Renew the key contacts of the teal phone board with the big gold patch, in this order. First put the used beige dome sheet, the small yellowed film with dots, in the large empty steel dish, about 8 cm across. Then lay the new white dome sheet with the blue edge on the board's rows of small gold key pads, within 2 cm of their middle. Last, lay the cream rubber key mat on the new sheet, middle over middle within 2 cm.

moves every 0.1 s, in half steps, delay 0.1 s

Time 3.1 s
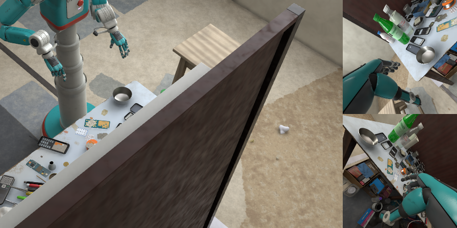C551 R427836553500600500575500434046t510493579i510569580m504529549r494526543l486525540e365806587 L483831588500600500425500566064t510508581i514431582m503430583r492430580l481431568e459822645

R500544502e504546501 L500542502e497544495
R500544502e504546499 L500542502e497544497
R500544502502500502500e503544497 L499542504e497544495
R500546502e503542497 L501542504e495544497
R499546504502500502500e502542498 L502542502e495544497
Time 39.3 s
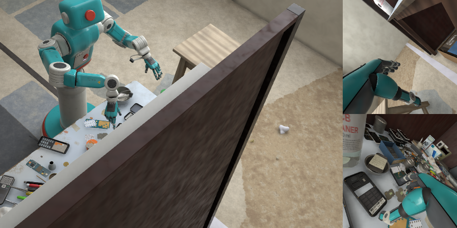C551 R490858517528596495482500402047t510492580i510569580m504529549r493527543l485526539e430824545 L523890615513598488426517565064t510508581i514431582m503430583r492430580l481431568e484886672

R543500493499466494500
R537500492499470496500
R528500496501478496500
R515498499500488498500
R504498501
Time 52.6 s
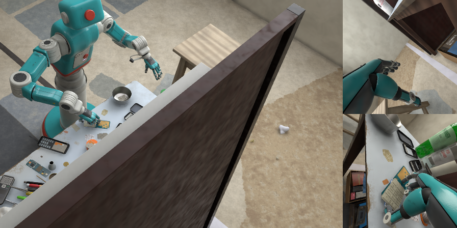C551 R461874525500600500600500496035t511500574i510562575m504529545r493527539l485526535e392839541 L523890615513599489426517565064t510508581i514431582m503430583r492430580l481431568e483886672

Rm500500503
Rr500499503l500500502
Rr500500501l500500502
Rr500500501l500500501
hold
R500494502
R500488502t499499501i500502502e504490499 Le503502497
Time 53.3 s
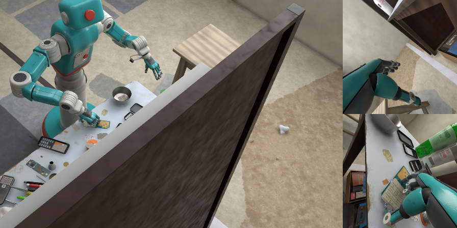C551 R461874525500600500600500496035t510500574i510562575m504529549r493527543l486525539e392839541 L523890615513599489426517565064t510508581i514431582m503430583r492430580l481431568e483886672

R499482504t499494505i500506506
R499478504t500493505i501507505
R497468503
R497454505i500501500
R493440511
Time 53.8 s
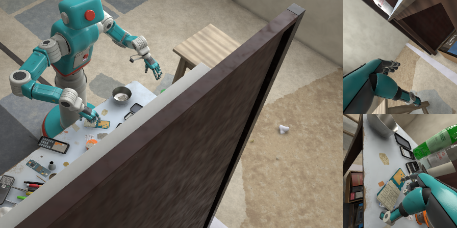C551 R460869525500600500600500496046t510493579i510570580m504529549r493527543l486525539e392837541 L523890615513598489426517565064t510508581i514431582m503430583r492430580l481431568e483886671

R488432516
R488438516
R491452512
R496472507
hold
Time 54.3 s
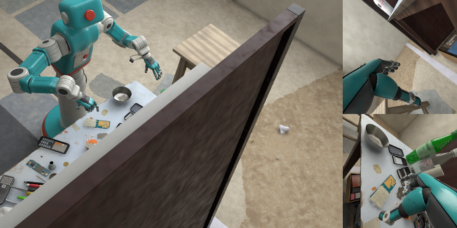C551 R458854528500600500600500496046t510492580i510570580m504529549r493527543l486525539e392833542 L523890615513598489426517565064t510508581i514431582m503430583r492430580l481431568e483886671

hold
hold
hold
hold
hold
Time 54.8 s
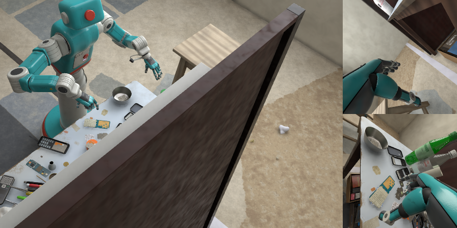C551 R458853528500600500600500496046t510492580i510570580m504529549r493527543l486525539e392833542 L523890615513598489426517565064t510508581i514431582m503430583r492430580l481431568e483886671

hold
hold
hold
hold
hold
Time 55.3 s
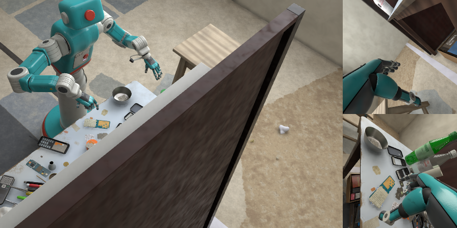C551 R458853528500600500600500496046t510492580i510570580m504529549r493527543l486525539e392833542 L523890615513599489426517565064t510508581i514431582m503430583r492430580l481431568e483886671

done
